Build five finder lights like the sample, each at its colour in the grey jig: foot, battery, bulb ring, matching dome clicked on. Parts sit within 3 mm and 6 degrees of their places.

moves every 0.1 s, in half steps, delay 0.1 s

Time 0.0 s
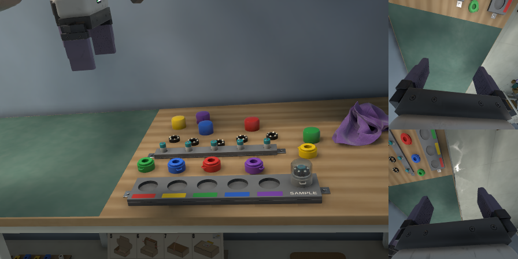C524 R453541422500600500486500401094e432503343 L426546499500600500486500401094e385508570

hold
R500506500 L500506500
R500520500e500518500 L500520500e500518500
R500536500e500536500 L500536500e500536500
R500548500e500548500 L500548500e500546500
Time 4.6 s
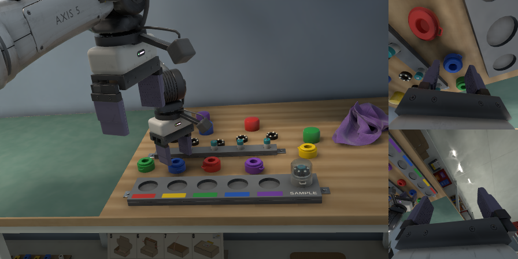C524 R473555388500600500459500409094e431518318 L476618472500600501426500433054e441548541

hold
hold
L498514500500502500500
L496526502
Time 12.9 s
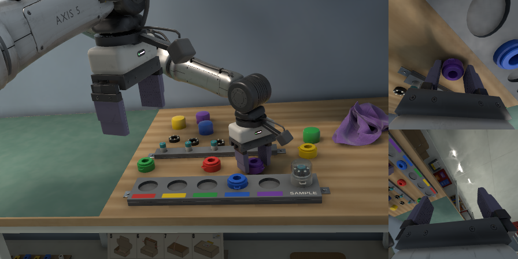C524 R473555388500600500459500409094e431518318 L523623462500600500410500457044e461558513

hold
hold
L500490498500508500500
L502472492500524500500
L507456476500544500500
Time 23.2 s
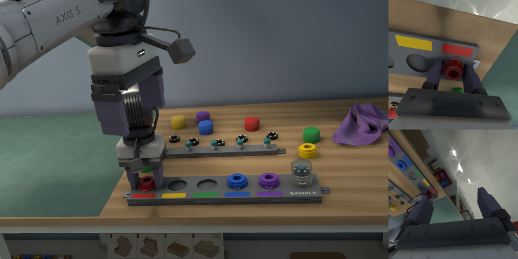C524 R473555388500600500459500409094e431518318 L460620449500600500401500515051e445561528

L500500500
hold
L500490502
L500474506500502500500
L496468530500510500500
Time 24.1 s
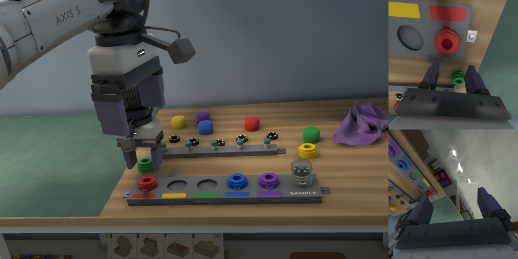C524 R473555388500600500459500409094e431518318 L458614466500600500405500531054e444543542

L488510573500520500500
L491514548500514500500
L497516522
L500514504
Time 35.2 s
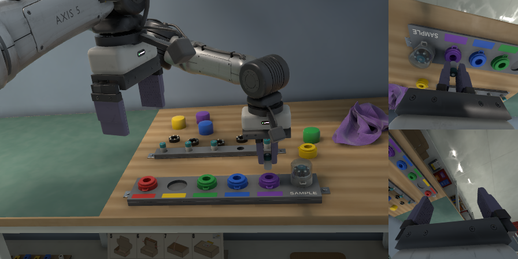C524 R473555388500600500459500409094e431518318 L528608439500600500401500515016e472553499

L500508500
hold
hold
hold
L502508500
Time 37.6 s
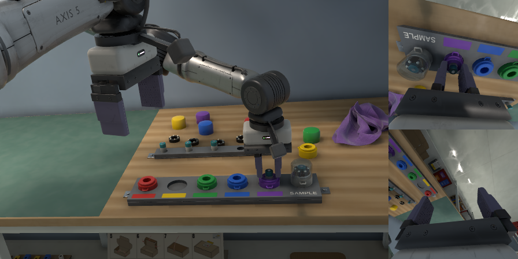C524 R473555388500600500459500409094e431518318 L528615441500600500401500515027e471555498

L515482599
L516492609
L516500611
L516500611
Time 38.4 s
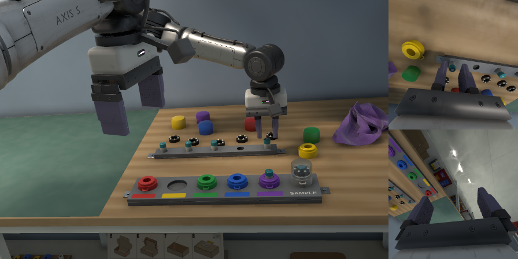C524 R473555388500600500459500409094e431518318 L534612480500600500401500515027e465547520

L500516504
hold
hold
hold
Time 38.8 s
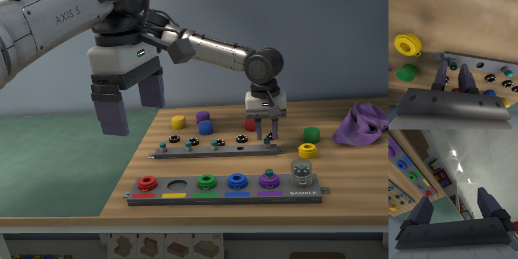C524 R473555388500600500459500409094e431518318 L534615483500600500401500515027e465547520

L500512500
L498524500
L496526500
L498518500
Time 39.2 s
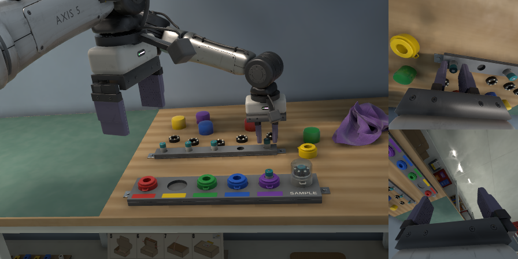C524 R473555388500600500459500409094e431518318 L534618483500600500401500515027e464549519

hold
hold
L500500500
hold
L500500500500500500486
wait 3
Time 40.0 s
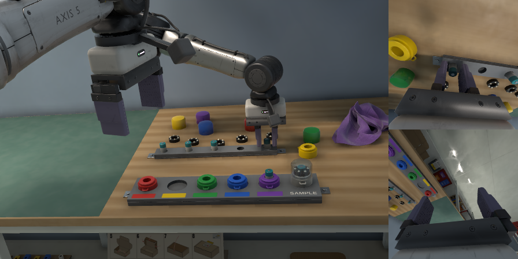C524 R473555388500600500459500409094e431518318 L534619483500600500401500515027e464549518

hold
hold
L500496500
L500480500
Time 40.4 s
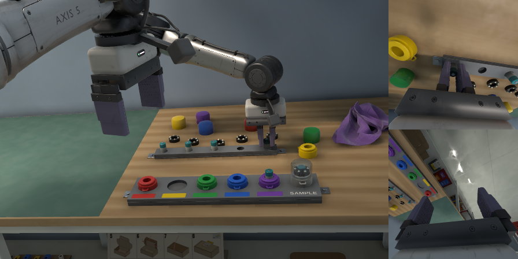C524 R473555388500600500459500409094e431518318 L534619483500600500401500515016e464549518

L498462498
L487448477
L473446450
L462458430
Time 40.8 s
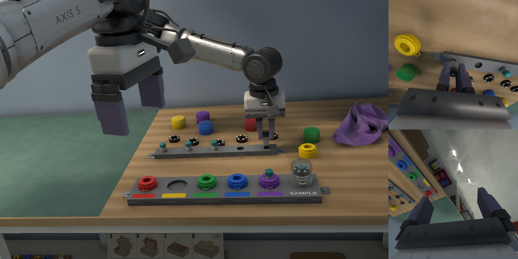C524 R473555388500600500459500409094e431518318 L533612481500600500401500515016e464547521

L456474421e506502492
L453488415e507508484
L455494415
L453498415
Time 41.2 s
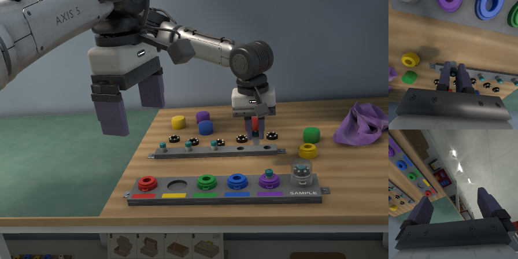C524 R473556388500600500459500409094e431518318 L524606465500600500401500515016e465547520

L453500415
L456502421
L464504432
L476510455
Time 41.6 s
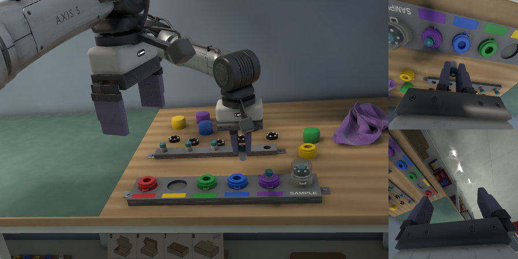C524 R473555388500600500459500409094e431518318 L513606446500600500401500515016e466553511

L487516477
L496518494
L500512500
L500506500
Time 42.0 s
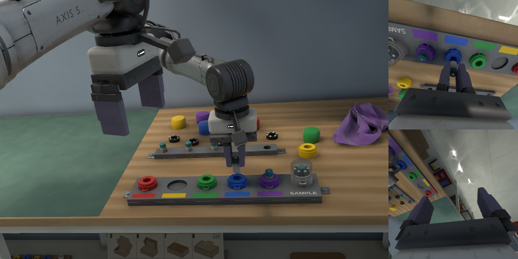C524 R473555388500600500459500409094e431518318 L511608442500600500401500515016e466555509

hold
hold
hold
L500506500
L500516500
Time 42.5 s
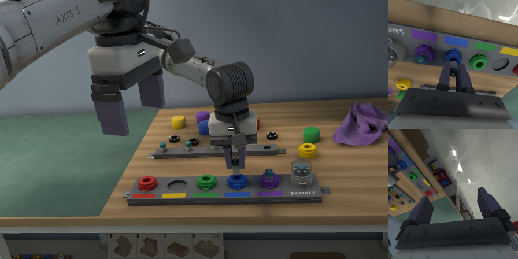C524 R473555388500600500459500409094e431518318 L511609441500600500401500515016e466555509

L498526500
L498528500
L500524500
L502518500
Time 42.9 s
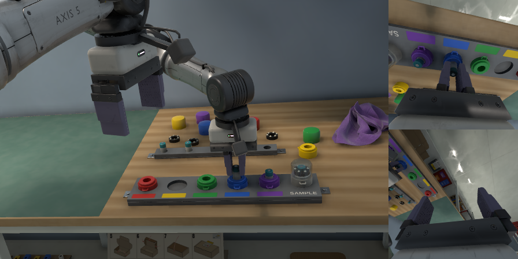C524 R473555388500600500459500409094e431518318 L511614441500600500401500515016e465557508

L500512500
hold
hold
L500500500500500500511
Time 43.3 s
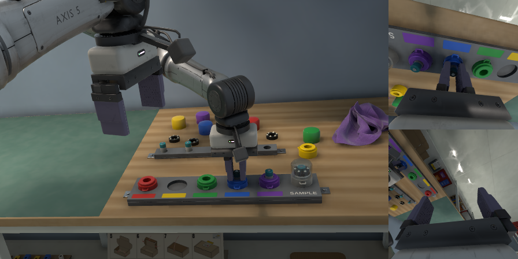C524 R473555388500600500459500409094e431518318 L511616441500600500401500515016e465558508

hold
hold
hold
hold
hold
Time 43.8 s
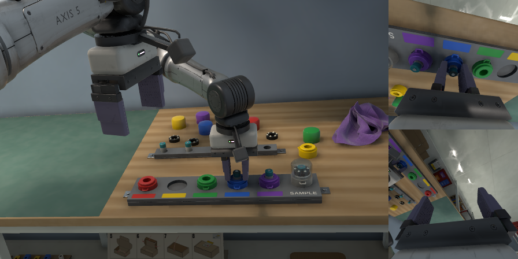C524 R473555388500600500459500409094e431518318 L511616441500600500401500515027e465558508

L500498500
L498484508
L495470520
L489468549
L484474575
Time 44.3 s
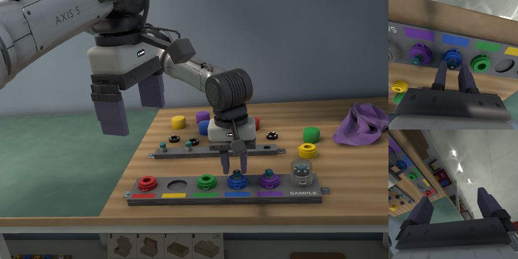C524 R473555388500600500459500409094e431518318 L510612444500600500401500515027e465556510

L481486593
L479496595
L479500593
L479500593
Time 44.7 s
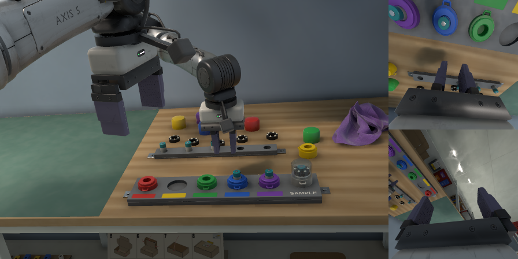C524 R473555388500600500459500409094e431518318 L505610466500600500401500515027e457547529

L481500593
L481502591
L484510577
L487520557
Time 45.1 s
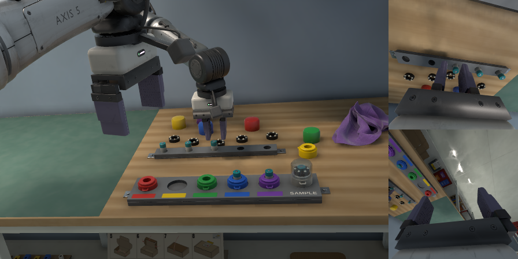C524 R473555388500600500459500409094e431518318 L502610482500600500401500515027e452538539

L492522530
L497520510
hold
hold
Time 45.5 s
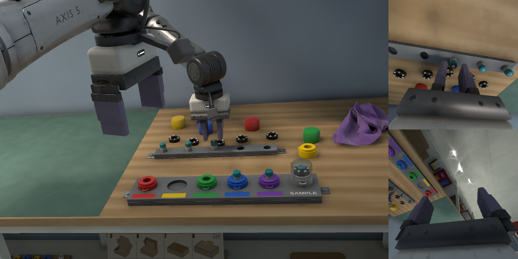C524 R473555388500600500459500409094e431518318 L500614488500600500401500515027e449536543

L500500500
hold
L500502498
L500514498
L500524496
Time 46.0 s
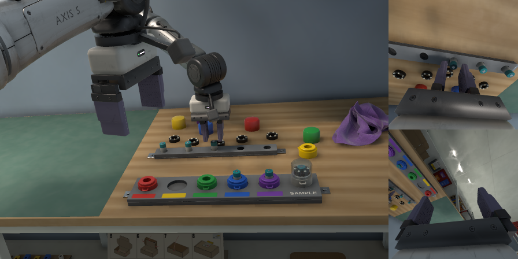C524 R473555388500600500459500409094e431518318 L501615488500600500401500515027e449536542

L498524496
L498518498
hold
hold
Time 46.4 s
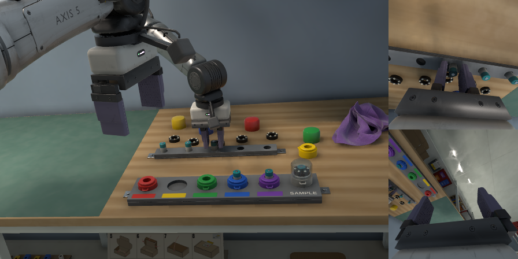C524 R473555388500600500459500409094e431518318 L500619487500600500401500515027e449539541

hold
L500500500500500500486
hold
hold
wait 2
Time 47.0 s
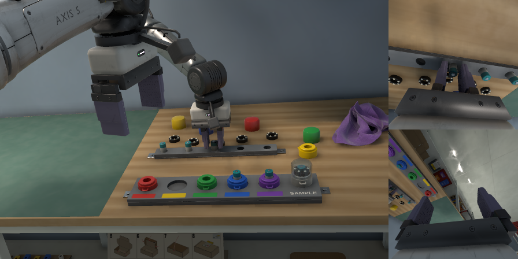C524 R473555388500600500459500409094e431518318 L500619488500600500401500515017e449539541

hold
L500496500
L500480500
L500462496
L499450476
